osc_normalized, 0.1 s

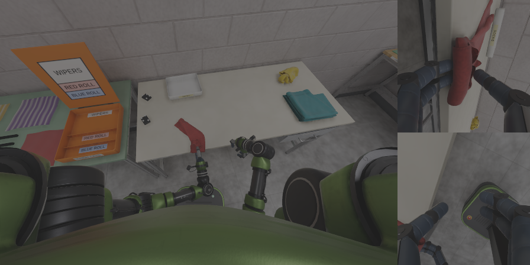R 381 -231 882, 14 2 -99, -75 -65 -12, 43, tips 0 -30 145, 12 29 147, -12 29 147. L 396 6 825, 92 16 -37, 36 7 93, 27, tips 0 22 145, 12 -22 147, -12 -22 146. Base. Head 0 62. Camera 96 -1 1645, 47 0 -88, 0 -100 0

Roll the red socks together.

[0.000, 0.000, 0.000, 0.000, 0.000, 0.000, 0.33, 0.000, 0.000, 0.000, 0.000, 0.000, 0.000, 0.000, 0.000, 0.000, -0.003, -0.001, -0.007, 0.000, 0.000, 0.000, 0.71, 0.000, -0.010, 0.000, 0.000, 0.009, 0.000, 0.000, 0.009, 0.000, 0.000, 0.000, 0.000, 0.000, 0.000]
